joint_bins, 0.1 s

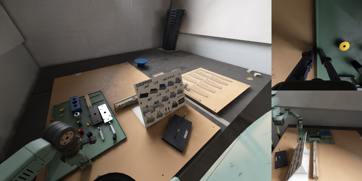R joints -92 95 87 146 83 88 36, 479 92 26, -4 0 -100, 100 1 -4, 19. Torso joints 605. Base. Camera 230 -45 575, 67 -41 -62, -52 -86 0

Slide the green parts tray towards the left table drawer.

128 129 125 128 125 129 128 40 128 128 128 128
